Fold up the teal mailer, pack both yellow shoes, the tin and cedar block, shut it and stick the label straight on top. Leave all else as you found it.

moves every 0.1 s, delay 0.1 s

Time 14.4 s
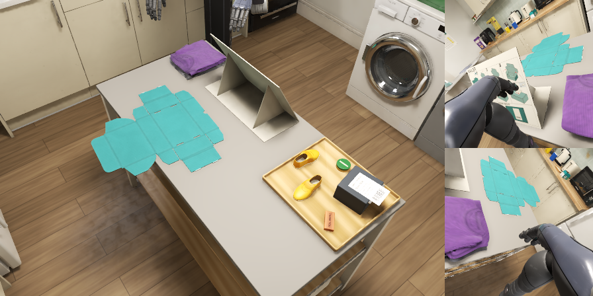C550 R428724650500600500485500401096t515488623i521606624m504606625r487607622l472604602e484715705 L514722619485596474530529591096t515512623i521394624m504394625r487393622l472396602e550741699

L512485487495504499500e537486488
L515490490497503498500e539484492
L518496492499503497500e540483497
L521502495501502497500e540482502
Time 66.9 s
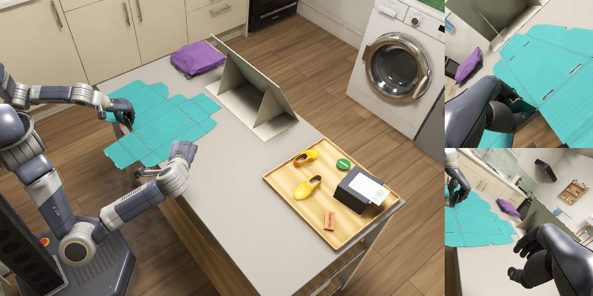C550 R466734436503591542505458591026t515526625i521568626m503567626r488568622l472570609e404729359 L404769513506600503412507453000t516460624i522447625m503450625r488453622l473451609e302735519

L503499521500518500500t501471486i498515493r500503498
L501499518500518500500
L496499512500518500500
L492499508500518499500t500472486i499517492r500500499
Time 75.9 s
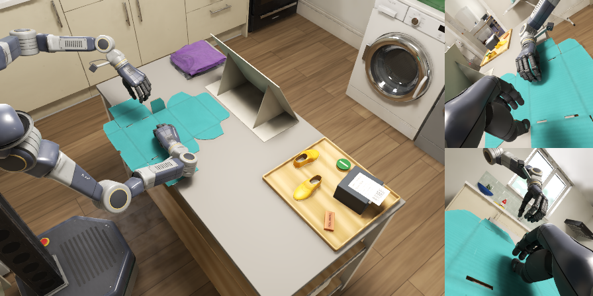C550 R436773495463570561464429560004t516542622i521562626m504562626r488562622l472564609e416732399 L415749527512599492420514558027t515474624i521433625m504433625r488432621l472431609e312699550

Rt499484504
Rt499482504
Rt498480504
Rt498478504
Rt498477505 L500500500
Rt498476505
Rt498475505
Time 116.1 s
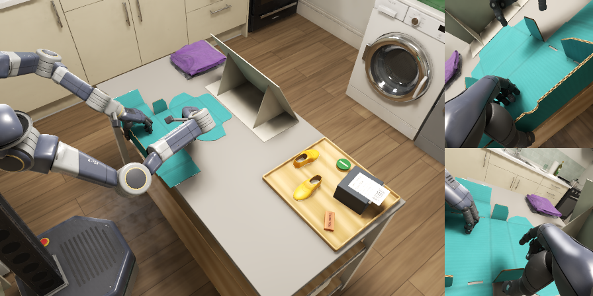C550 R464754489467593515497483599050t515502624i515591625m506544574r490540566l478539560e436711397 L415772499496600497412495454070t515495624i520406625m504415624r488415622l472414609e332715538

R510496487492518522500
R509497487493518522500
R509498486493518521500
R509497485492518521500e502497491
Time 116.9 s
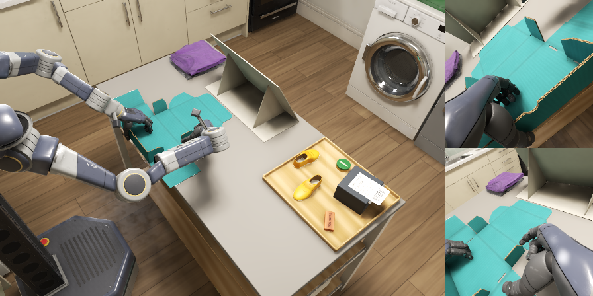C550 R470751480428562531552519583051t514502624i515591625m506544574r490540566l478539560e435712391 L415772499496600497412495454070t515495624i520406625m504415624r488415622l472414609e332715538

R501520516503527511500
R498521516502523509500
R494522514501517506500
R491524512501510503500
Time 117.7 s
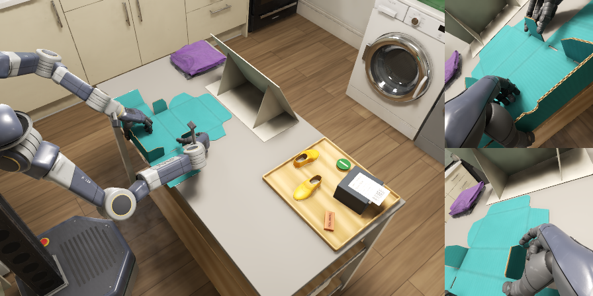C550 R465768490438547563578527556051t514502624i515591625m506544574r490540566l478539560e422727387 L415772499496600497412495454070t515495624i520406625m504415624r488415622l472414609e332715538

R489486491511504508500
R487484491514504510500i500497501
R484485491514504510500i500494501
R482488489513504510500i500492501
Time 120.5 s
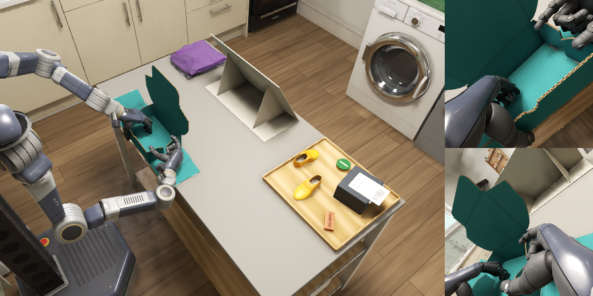C550 R443760476442504581581499558049t520502625i517589626m506544574r490540566l479539559e386745383 L413772498494600497412493454069t515492625i521406625m504413625r488415622l472414609e331715538

R498509501496500504500i498493499m500500497r500500497 L484457491t502469494i500518500m500511499r500503500l500502500e504484510
R498508500497500503500t495505500i497502500m500500497r500500497l501500497 L488459493t502474493i500518498m500512499r500507500l500507500e506485508
Rt495500500i496505500m500500497 L494477496500501501500t499514502i500500499m500501501r500505500l500504500
Rt495498500i496506500m500500497r500500497 Li500498500r500504500l500503500
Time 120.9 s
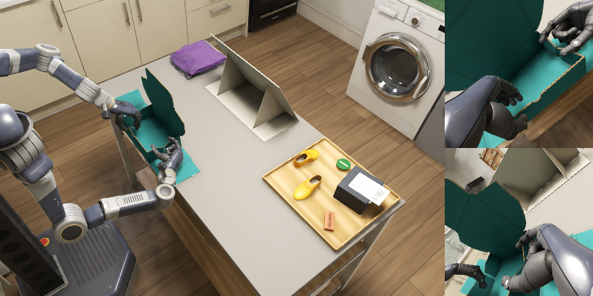C550 R443761476442505581581503558038t520510625i519581626m506544570r490540562l479539556e385745383 L407756495492600495412491454017t517459619i521428625m504428624r488420622l472418610e333709541

Rt495497499i496506499r500501498l500501499 L500500500l500501500
R500500500500500500500t496497499m500500499r500501500l500501500 L500500500500500500500
Rm500500501
Rt497498500m500500502l500500502
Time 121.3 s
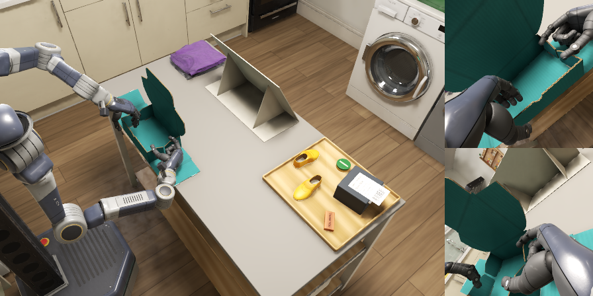C550 R443760476442504581582502558044t518507624i518586626m506544567r490541560l479540554e385745383 L408756495491600496412490454045t515483624i521424625m504424625r488422622l472420609e333709541

Rr500500501
hold
Rm500500501
R499505500t498499500i498502500r500500501 L498496503500502499500
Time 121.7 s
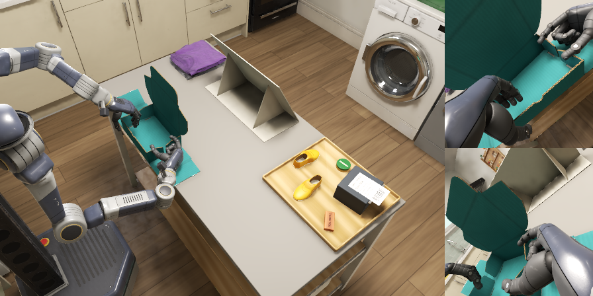C550 R443760476442504581582502558046t517505625i517587626m506544569r490541562l479540556e385745384 L407756495491600496412490454045t515483624i521424625m504424625r488422622l472420609e333709541

R497509500497500502500m500500502l500499501 L493472519501512493500
R496513499496499503500r500500502 L487450537502523487500e440471529
R495513500t497499500i496503499m500500502l500500502 L483455545503528485500e422469525
L485473544503527486500e422475512
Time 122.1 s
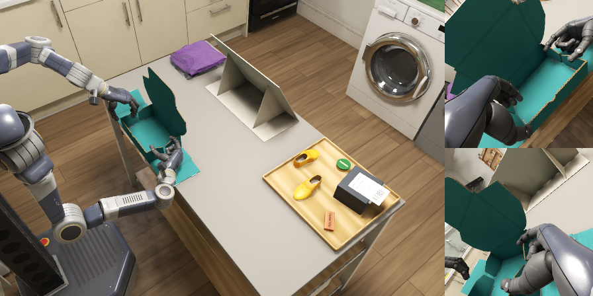C550 R443761476442504581581505558045t521505625i520586627m506544571r490540563l478539557e384745384 L404742505503600499403503476045t515483624i521424625m504423625r488422622l472420609e311700550

Rt494498500r500500501 L489486538501524487500e434477502
Rm500500501 L491492532500520489500e448475499
L491495530499518490500e460476497
L491499528498516491500e469489494
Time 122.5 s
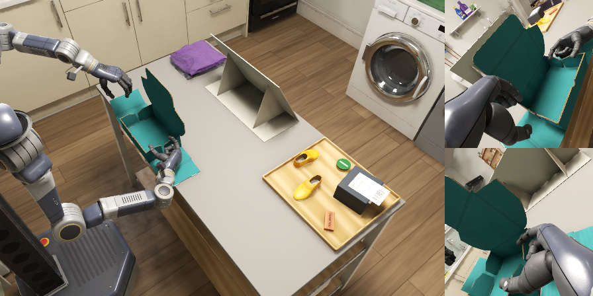C550 R442761476441505581581504558046t522505625i520587626m506544572r490541564l478540558e384745384 L399736521521598497403521510045t515483624i521424625m504423625r488422622l472420609e287689550

Rt493498499r500500501 L491502527498514492500e476517487
L491503524498514492500e484540480
L490504527497518491500e494551476
L486506534496523489500e507545481
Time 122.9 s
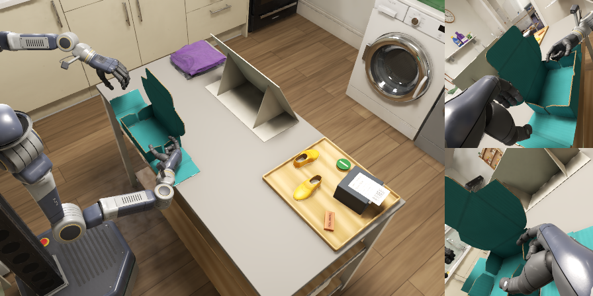C550 R442761476441505581581504558046t522505625i520587626m506544573r490540565l478540558e384745384 L395737532531594488411534530045t515483624i521424625m504423625r488422622l472420609e280703542

L483510538495524488500
Rm500500501 L481516538495519490500
L482524533497513494500
L485532526499508498500e516503503
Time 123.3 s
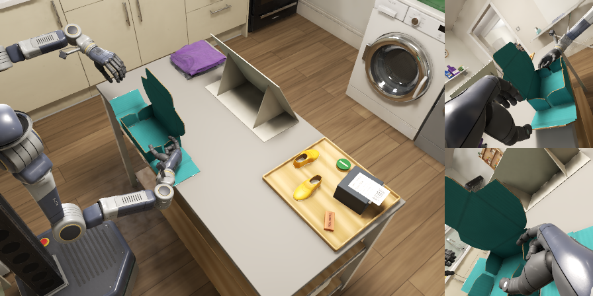C550 R442761476441505581581504558046t522505624i520587626m506544573r490540565l478540558e384745384 L387742548541587471430550551045t515483624i521424625m504423625r488422622l472420609e287713539

L491538515500505500500e514503503
L498539504502503502500
L503538497503501503500
L505536494503500504500
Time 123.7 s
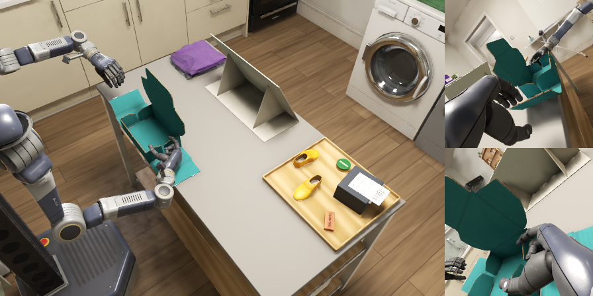C550 R442761476441505581581504558046t522505624i520587626m506544574r490540565l478540558e384745384 L384758553539587468434550556045t515483624i521424625m504423625r488422622l472420609e292716539

L507528490501500502500
L513512483498501498500e506508495
L516498478495502494500e506507495
L517489477493503492500
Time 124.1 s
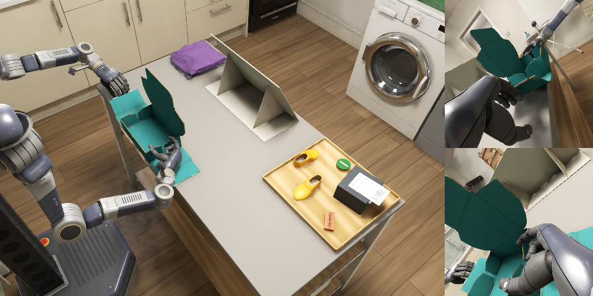C550 R442761476441505581581504558046t522505624i520587626m506544574r490540565l478540558e384745384 L388767548539586467435551556045t515483624i521424625m504424625r488422622l472420609e296720537

L516485479492503491500
L516486479492504491500
L517486479492505492500m500499500
L518487478492505492500
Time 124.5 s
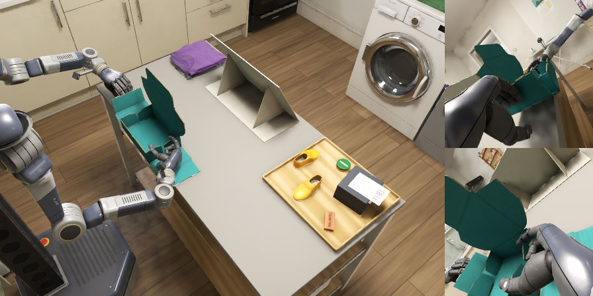C550 R442761476441505581581504558046t522505624i520587626m506544574r490540565l478540558e384745384 L395761538548576455445565552045t515484624i521424625m504424625r488422622l472420609e301723534

L518489477493504493500e512504498
L518489476495503495500i501497500
L517490476496501496500
L516494476i501496500
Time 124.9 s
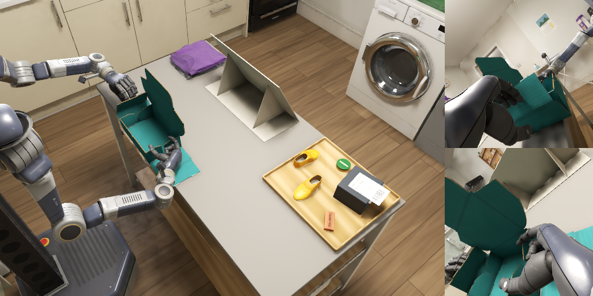C550 R442761476441505581581504558046t522505624i520586626m506544574r490540565l478540558e384745384 L403755528551566446455575549045t515484624i521425625m504423625r488422622l472420609e305726533

L515499477
L515502478501500500500e504504496
L512505480508498502500e496502498
L506509483519495505500e484499500
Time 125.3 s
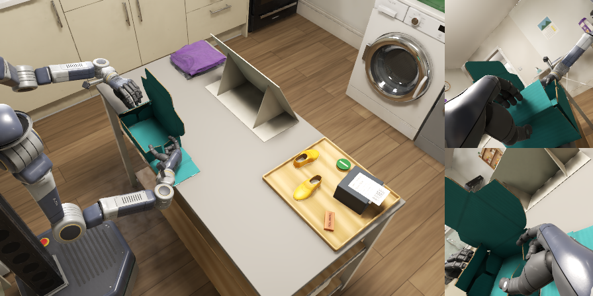C550 R442761476441505581581504558046t522505624i520586626m506544574r490540565l478540558e384745384 L410755519552566446455575549047t515484624i522422625m504423625r488422622l472420609e306728531

R500510499 L502510486527493506500t500499500i499501500e478494503
L501509488529493506500m500501500e481488509
L502509490530493505500
L503509492531493505500t501498500i500502500
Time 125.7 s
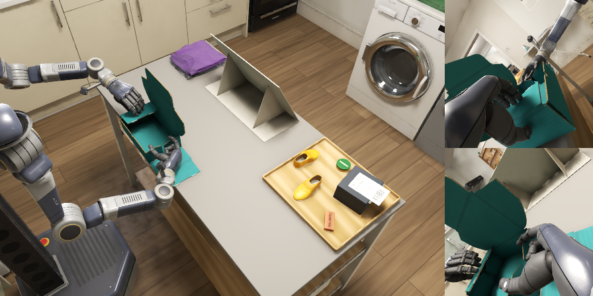C550 R442761476441505581581504558046t522505624i520587626m506544574r490540565l478540558e384745384 L410759515549585481444547568048t514485624i521421625m504423625r488422622l472420609e297723534

L502508494528492504500
L502506495523493502500
L502505496520494501500t501497501i501502501
L502503497516494501500
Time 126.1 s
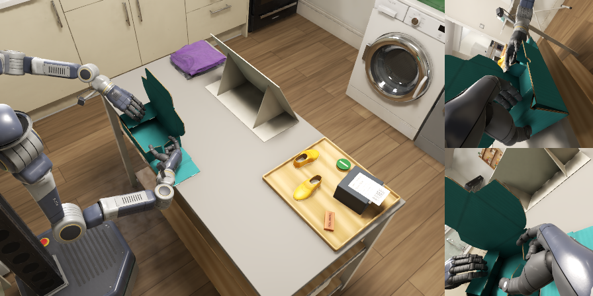C550 R442761476441505581581504558046t522505624i520587626m506544574r490540565l478540558e384745384 L411762514544587521434516574047t514484624i521423625m504423625r488422622l472420609e299714541

L502502499509496500500t501497500
Li500501500
Lt501496499
L501501501t501496499i500501499
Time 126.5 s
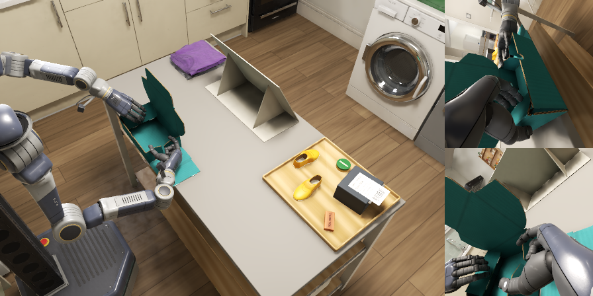C550 R442761476441505581581504558046t522505624i520587626m506544574r490540565l478540558e384745384 L411762514543584532431508572046t515484625i521423626m504423625r488422622l472420609e299717539

Lt501498500i500503499m500505500r500505500l500504500
L501501501502499502500t500499500i500502500
L500501502503498503500i500501500m500505500r500505500l500504500
L499501503502498502500m500505500r500506500l500504500
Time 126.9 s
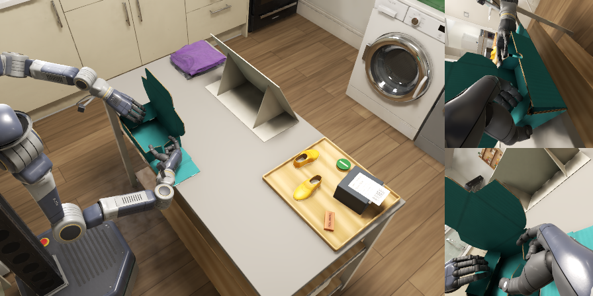C550 R442761476441505581581504558046t522505624i520587626m506544574r490540565l478540558e384745383 L411763514541585535430505571044t515484625i521423626m504428625r488427622l472424609e300718539

L499501503501498502500m500505500r500506500l500504500
L498501503501498502500m500505500r500506500l500504500
L498501504502499502500t500495499i500503499m500502499r500502500l500504500
L498501505502499502500t500492499i500505499
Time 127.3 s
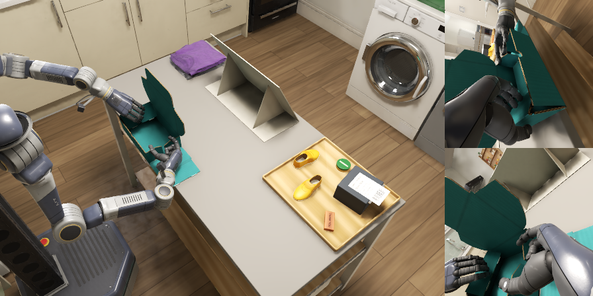C550 R442761476441505581581504558046t522505624i520587626m506544574r490540565l478540558e384745383 L410762515538585537429502570042t515483624i521423625m504429626r488433622l472429610e300718539

L497501505
L497500505501499501500
L497500505
L497500506
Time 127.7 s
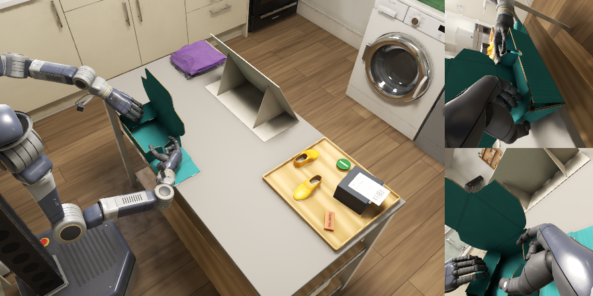C550 R442761476441505581581504558046t522505624i520587626m506544574r490540565l478540558e384745383 L410762516538585538428501569036t515476624i521422625m504429625r488433622l472430610e300718539

L497500505
L497500505m500503499
hold
hold
